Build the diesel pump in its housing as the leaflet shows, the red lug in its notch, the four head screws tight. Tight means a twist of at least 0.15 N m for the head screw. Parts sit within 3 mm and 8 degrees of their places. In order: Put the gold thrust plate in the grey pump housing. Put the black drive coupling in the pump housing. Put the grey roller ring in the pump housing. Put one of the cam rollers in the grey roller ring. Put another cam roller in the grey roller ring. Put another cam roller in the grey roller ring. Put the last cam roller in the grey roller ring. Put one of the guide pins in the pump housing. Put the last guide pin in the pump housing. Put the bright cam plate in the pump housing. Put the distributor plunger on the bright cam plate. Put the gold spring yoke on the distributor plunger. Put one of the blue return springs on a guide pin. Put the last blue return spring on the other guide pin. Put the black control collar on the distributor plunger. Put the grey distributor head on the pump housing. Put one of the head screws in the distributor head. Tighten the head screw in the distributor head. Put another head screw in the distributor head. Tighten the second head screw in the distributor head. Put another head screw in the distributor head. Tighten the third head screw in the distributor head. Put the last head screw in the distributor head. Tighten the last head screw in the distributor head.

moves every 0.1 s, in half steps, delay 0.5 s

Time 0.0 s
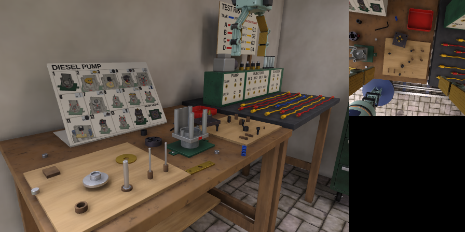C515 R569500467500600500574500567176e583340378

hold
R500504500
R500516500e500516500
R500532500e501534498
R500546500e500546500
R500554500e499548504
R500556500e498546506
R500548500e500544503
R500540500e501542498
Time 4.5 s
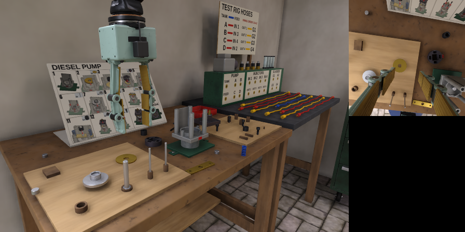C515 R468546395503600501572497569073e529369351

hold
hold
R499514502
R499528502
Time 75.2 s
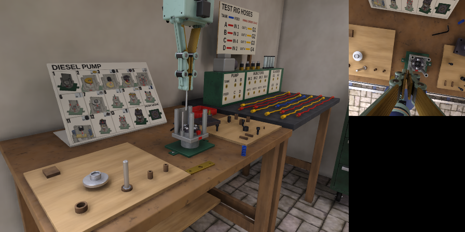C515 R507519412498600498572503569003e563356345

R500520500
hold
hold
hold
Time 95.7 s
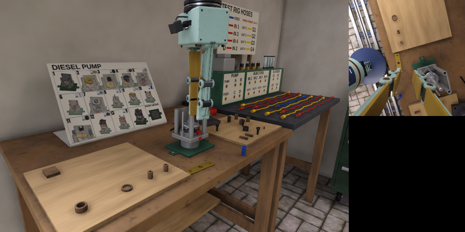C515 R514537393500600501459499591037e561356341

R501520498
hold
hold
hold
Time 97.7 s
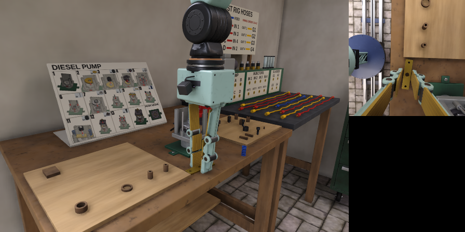C515 R515568384500600500439500579022e537370362

R500484500
R499462502
R500428503
R499404509
R499386519498498499500
R494384535498496499500
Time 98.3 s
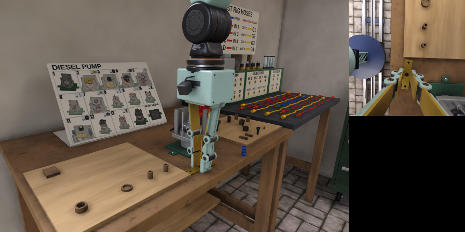C515 R516568384500600500439500579021e537370362

R493392554498494499500
R491406575498494499500
R487430597500492497500
R486454608500490497500
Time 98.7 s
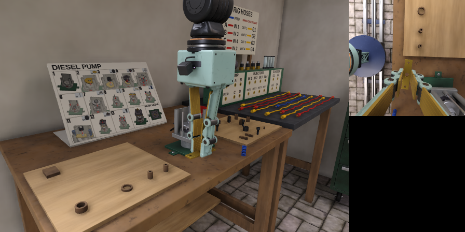C515 R515554385500600501439499579021e548362351

R487482604502492497500
R491502587504494498500
R492516559
R498520530
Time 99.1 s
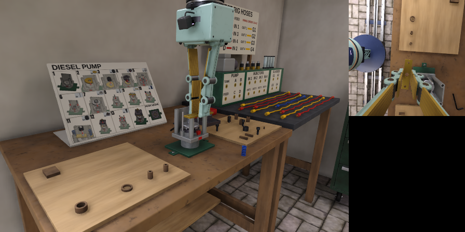C515 R514531396499600500436499577021e563355340

R499514512
hold
hold
hold
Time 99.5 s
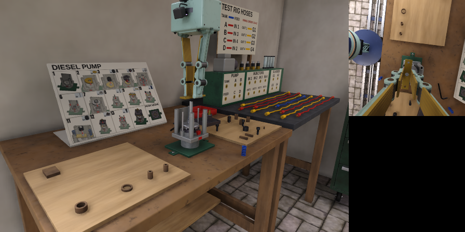C515 R511525416500600498431502573021e561358350

hold
R500502500
R500506500
R500510500
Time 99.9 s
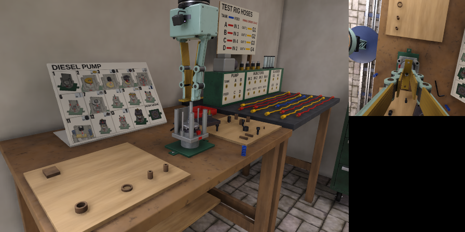C515 R511528420500600500431500572021e559359353

R500510500
R500510500
R500510500
R499510502
R500510500
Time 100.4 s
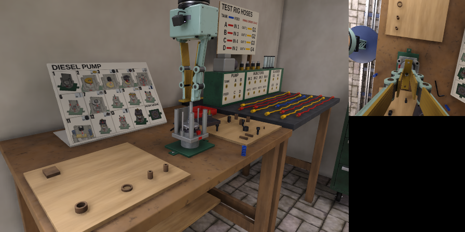C515 R511529420500600500431500573021e559360353

R500510500
R500510500502500501500
R500510500
R500510500
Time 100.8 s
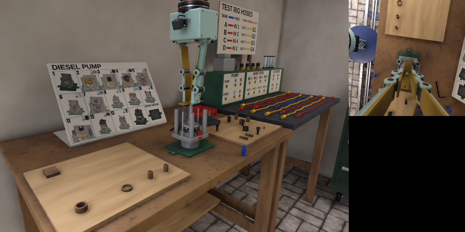C515 R511531420500600500431500573021e558360355

R500510500
R500510500
R500510500
R500510500
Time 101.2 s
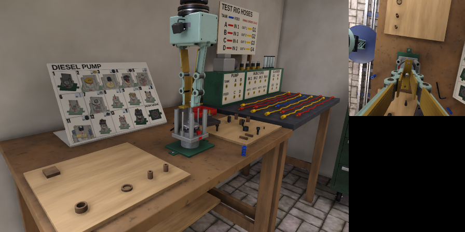C515 R511533420500600500431500573021e557361356

R500510500
R500510500
R500510500
R500510500
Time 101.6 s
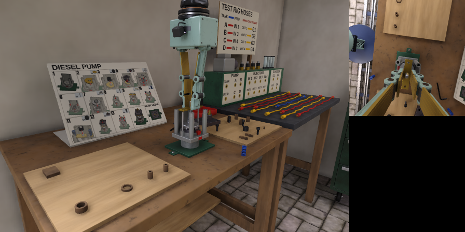C515 R511535420500600500431500573021e556362357

R500510500
R500510500
R500510500
R500510500
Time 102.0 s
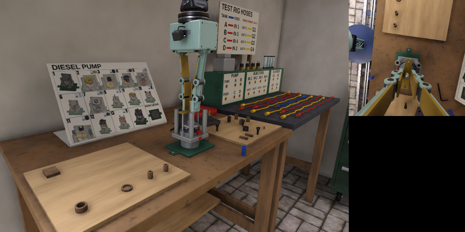C515 R511538421500600500431500573021e555363359

R500510500
R500510500
R500510500
R500510500
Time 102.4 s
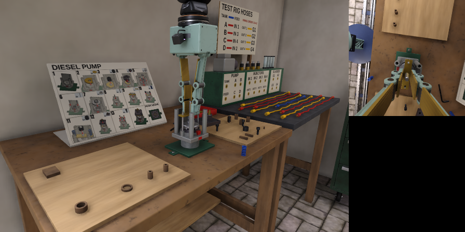C515 R511540421500600500431500573021e554363360

hold
hold
hold
hold
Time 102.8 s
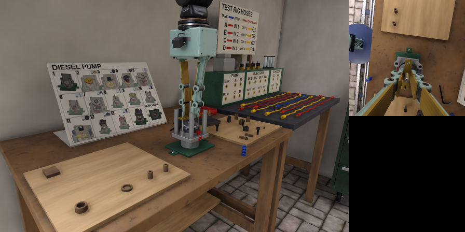C515 R511542421500600500431500573021e553364362

R500500500500500500515
R500500500500500500504
hold
hold
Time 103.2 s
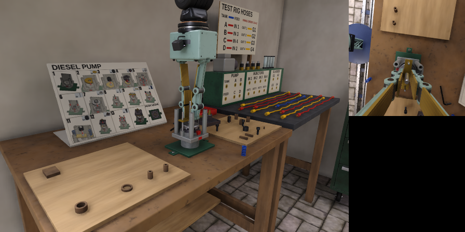C515 R511544420500600500431500573021e552365363

R500498500
R500486500
R500466500
R500440500
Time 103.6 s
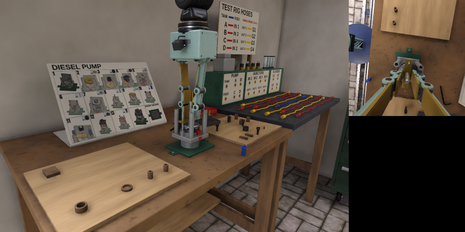C515 R511544420500600500431500573026e552365362

R504426498498500499505
R525434489
R550456482
R580492471
